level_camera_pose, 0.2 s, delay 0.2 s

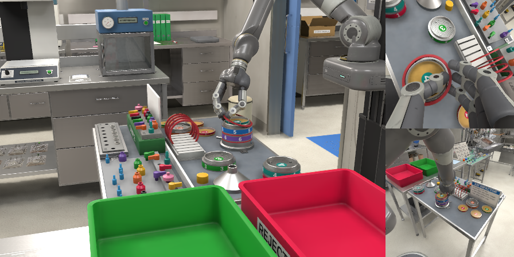R 111 417 1502, -30 82 -49, -95 -21 24, 3, tips 0 -13 175, 30 5 176, 0 14 179, -30 3 176. Base. Camera 539, 0 30 95, 100 1 0
R528604626470582451405479524003t500500500i500500500m500500500r500500500 B500500500

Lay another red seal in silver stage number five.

R527604625470582451405479524022t500489500i500515501m500509499r500517501
